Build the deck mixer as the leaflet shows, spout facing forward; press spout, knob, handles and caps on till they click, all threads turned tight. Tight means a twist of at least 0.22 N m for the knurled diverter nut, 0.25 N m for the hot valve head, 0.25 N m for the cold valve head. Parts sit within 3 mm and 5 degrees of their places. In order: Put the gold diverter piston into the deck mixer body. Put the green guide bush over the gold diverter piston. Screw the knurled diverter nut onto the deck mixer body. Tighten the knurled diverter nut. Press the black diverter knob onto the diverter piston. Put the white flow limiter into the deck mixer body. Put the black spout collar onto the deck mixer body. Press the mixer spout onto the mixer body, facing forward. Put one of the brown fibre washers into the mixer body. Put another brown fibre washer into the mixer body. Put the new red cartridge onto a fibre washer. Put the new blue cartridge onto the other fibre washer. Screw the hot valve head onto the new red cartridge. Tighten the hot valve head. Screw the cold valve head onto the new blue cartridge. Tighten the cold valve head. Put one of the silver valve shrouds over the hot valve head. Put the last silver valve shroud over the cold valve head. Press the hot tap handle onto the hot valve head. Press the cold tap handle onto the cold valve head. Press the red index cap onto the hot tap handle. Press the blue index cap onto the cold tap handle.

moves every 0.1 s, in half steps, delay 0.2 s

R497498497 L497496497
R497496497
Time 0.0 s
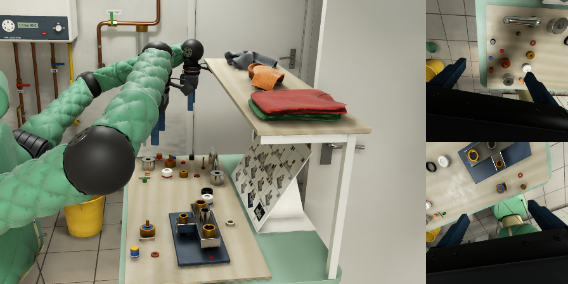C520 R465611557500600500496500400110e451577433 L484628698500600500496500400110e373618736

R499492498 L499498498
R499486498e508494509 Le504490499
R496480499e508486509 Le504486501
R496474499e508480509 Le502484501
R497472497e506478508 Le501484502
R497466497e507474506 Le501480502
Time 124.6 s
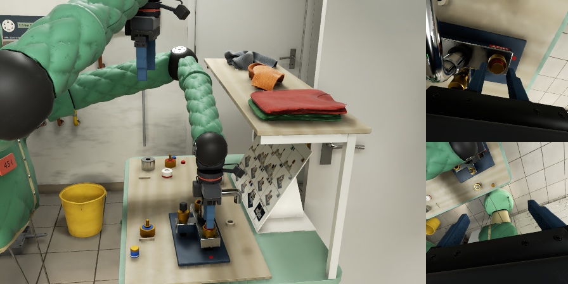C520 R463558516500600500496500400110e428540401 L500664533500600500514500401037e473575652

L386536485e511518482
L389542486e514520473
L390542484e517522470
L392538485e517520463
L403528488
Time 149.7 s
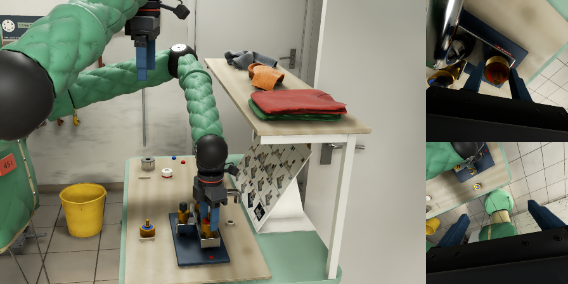C520 R463558515500600500496500400110e428540401 L502666533500600500537500407045e473574651

L497498503500614500500e506526500
L497498503500616500500
L497498503500616500500e506528502
L497498503500616500500
L498498501500618500500e506520495
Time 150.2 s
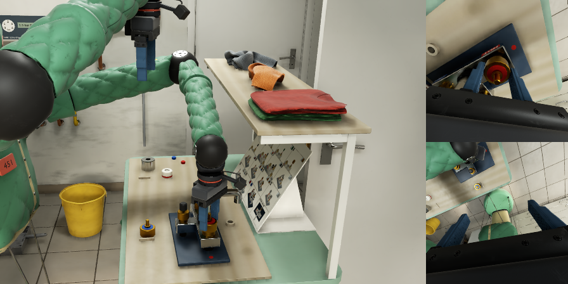C520 R463558515500600500496500400110e428540401 L502666533500600500437500422045e474580653

L498498501500614500500
L498498501500614500500
L497498503500616500500e505524497
L497498503502614501500
L497498503502614501500e506520495
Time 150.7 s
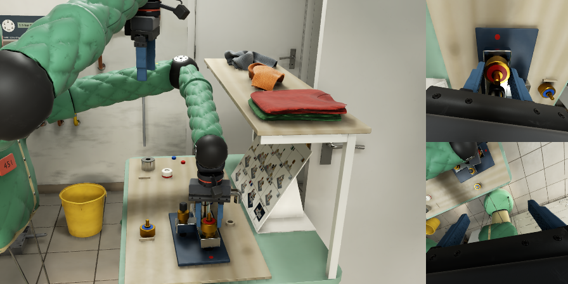C520 R463558516500600500496500400110e428540401 L502666533500600500401500515045e474584654

L497498503500616500500
L497498503500614500500e505520497
L497498503502616501500
L497498503502616501500e504514493
L497498503502616501500
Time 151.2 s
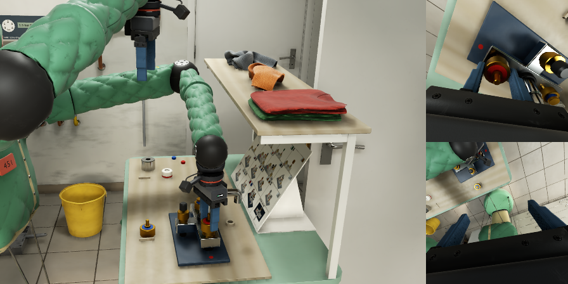C520 R463558515500600500496500400110e428540401 L502666533500600500463500593045e475587655

L497498503502616501500e504516493
L497498503502616501500
L497498503502608501510e505518497
L497498503502566501509
L497498503502514501500
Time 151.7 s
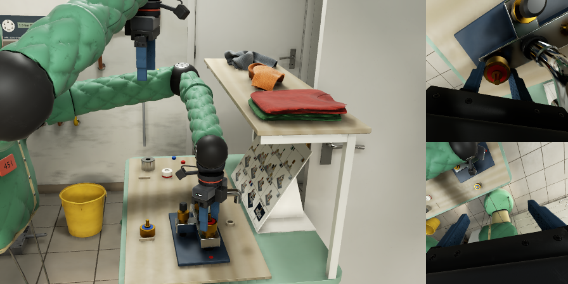C520 R463558515500600500496500400110e428540401 L502666533500600500561500579045e475590655

L497498503500454500500e502500492
L499496502501410498500
L499496502501388498500e502496492
L498496501500384500500
L498498501500386500500e503494490
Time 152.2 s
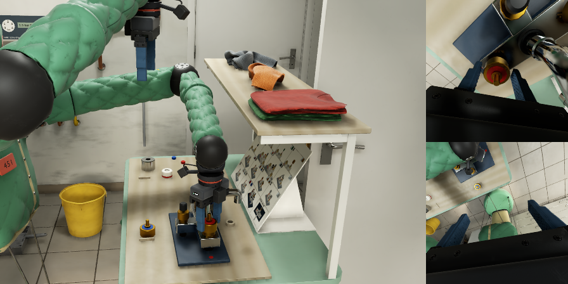C520 R463558516500600500496500400110e428540401 L502666533500600500559500581055e475590655

L498498501500386500500
L498496501500384500500e502494492
L498498501500384500500
L499496502500384500500e502494492
L498496501500384500500
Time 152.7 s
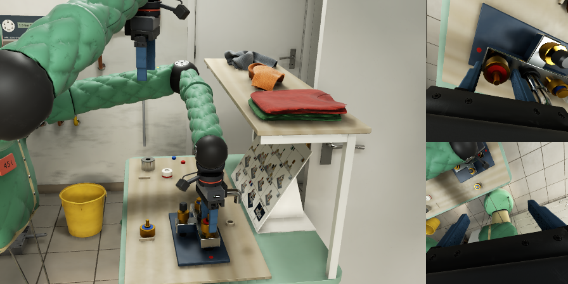C520 R463558516500600500496500400110e428540401 L502666533500600500460500592054e475587654

L498496501500384500500e502494492
L498498501500384500500
L499496502501386498500e502494494
L498498501501384498500e502494492
L498496501500386500500e501488488
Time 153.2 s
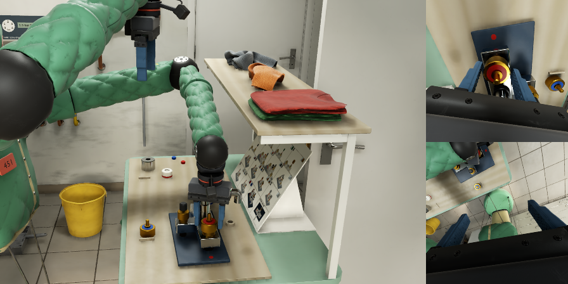C520 R463558516500600500496500400110e428540401 L502666533500600500401500511054e475584654

L498496501498386499500
L498498501498384499500e502496494
L499498504500384500500e502494492
L499496502500388500500e502486486
L498496501500386500500
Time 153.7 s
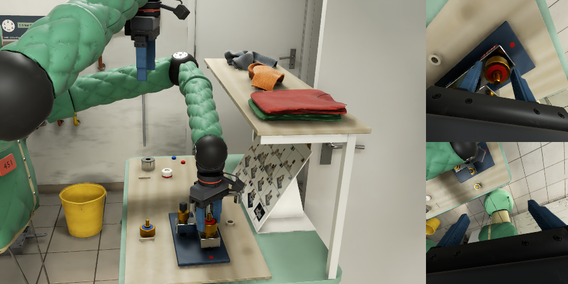C520 R463558515500600500496500400110e428540401 L502666533500600500441500419054e474580653

L498496501500388500500e501490488
L498498501500384500500
L498496501498384499500e501488490
L497498503498386499500
L498496501501386498500e501486488
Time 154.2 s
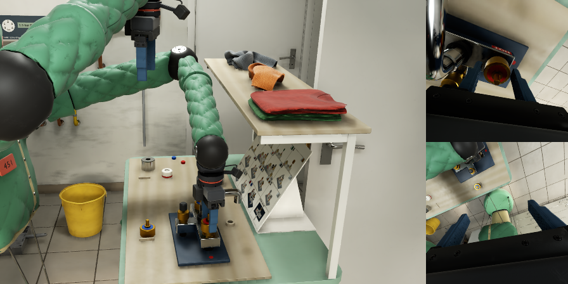C520 R463558515500600500496500400110e428540401 L502666533500600501549501413054e473573651

L498498501500390500484
L498496501500434500500
hold
hold
hold
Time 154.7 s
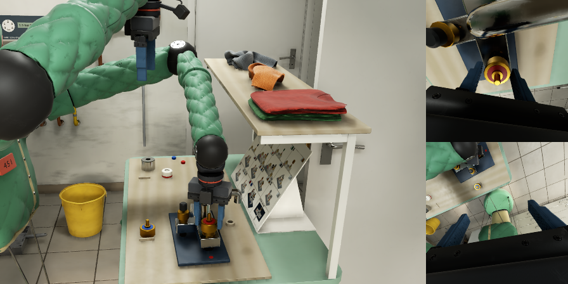C520 R463558515500600500496500400110e428540401 L502666533500600500597500474045e473570650

L498498501500502500492
hold
hold
L498498501500546500500e505514497
L498498501500594500500
L498498501500614500500e507530504
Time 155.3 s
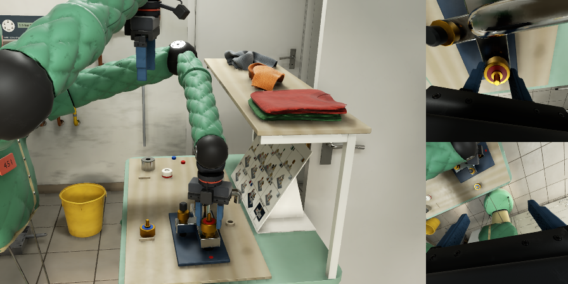C520 R463558516500600500496500400110e428540401 L502666533500600500596500471045e473570650

L498498501500614500500
L498498501500616500500e508530502
L498498501500614500500
L497498503500616500500e506528502
L497498503500616500500
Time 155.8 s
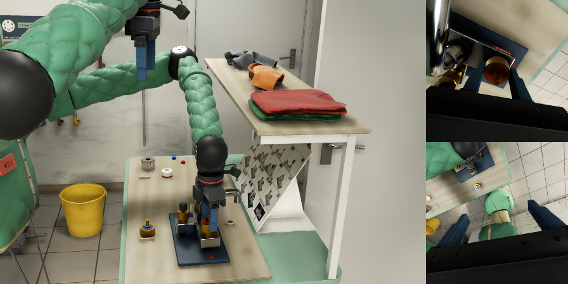C520 R463558516500600500496500400110e428540401 L502666533500600500526500404045e473575651

L497498503500614500500e506528502
L497498503500614500500
L497498503500614500500e506526500
L497498503500616500500
L497498503502614501500e505520497
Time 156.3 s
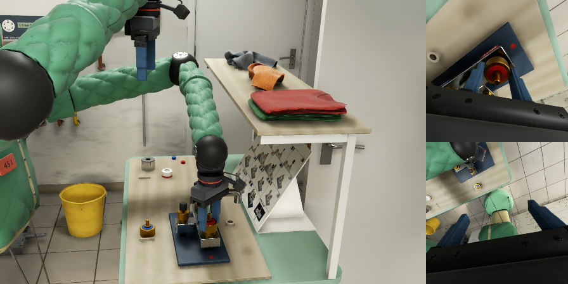C520 R463558515500600500496500400110e428540401 L502666533500600500422500437045e474581653

L497498503502614501500
L497498503500616500500e504522499
L497498503500616500500
L497498503500616500500e504520499
L497498503500614500500
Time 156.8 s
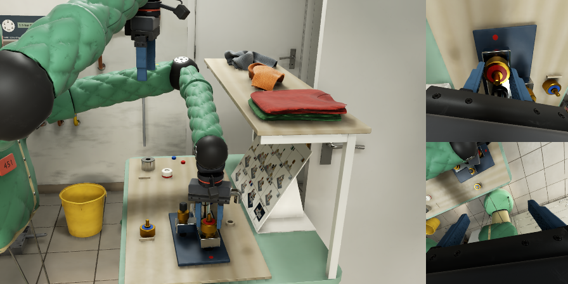C520 R463558515500600500496500400110e428540401 L502666533500600500403500525045e474584654

L497498503500614500500e504516493
L497498503500616500500
L497498503501616498500e504516495
L499498504501616498500
L499498504500616500500e504520499
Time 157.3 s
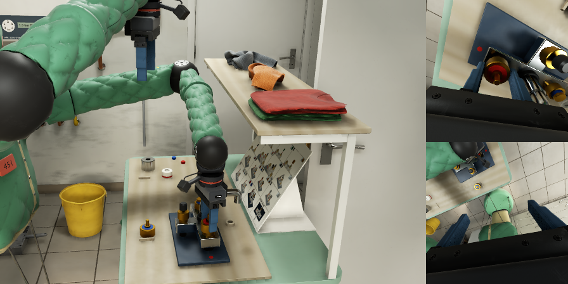C520 R463558515500600500496500400110e428540401 L502666533500600500473500596045e475587655

L499498504500616500500
L497498503500612500500e504514495
L498498501500606500510
L498498501500566500509
L498498501500516500500
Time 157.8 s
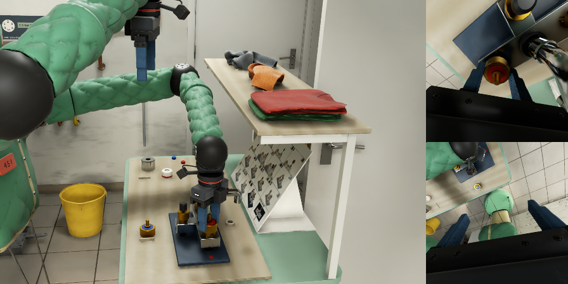C520 R463558516500600500496500400110e428540401 L502667533500600500569500573045e475590655

L498498501500454500500e503498490
L499496502500410500500
L499496502500388500500
L498496501500384500500e503500497
L497498503500384500500
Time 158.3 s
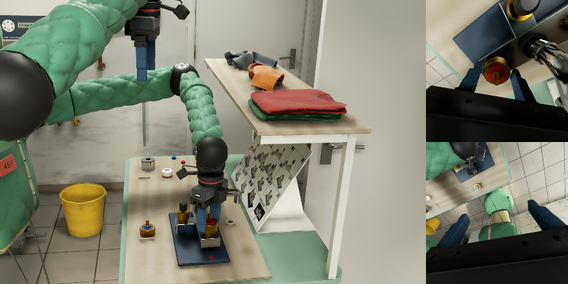C520 R463558516500600500496500400110e428540401 L502667533500600500550500586054e475590655

L498496501501384498500e502492492
L498500501500384500500e502496492
L498496501500384500500
L499496502500386500500e502494492
L498498501500386500500
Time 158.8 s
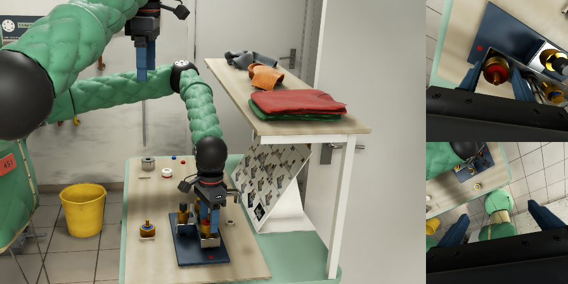C520 R463558515500600500496500400110e428539401 L502667533500600500441500581054e475587654

L498496501500386500500e502494494
L498498501500384500500
L498496501500384500500e502494492
L498498501500384500500e501488488
L499496502500384500500
